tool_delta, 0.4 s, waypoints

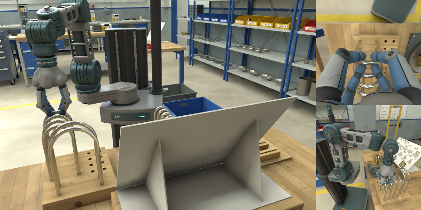R -355 337 799, 0 100 0, 91 0 -41, 23, tips 0 -20 158, 19 0 158, 0 21 158, -21 0 158. Base. Camera 561, -1 37 93, 100 2 0

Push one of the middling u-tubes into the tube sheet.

R500500496500500500479t500519490i472500482m500470482r530500482 B500500500
